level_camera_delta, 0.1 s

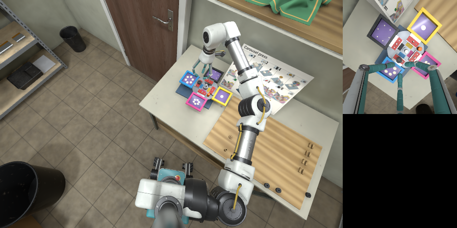R 182 772 554, 1 100 1, -42 1 -91, 34, tips 0 -23 199, 21 11 200, -20 12 199. Base. Camera 958, 0 93 36, 100 0 0

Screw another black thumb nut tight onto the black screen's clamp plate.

R500500500500500500499t500501500i499499500m500500500 B501501494
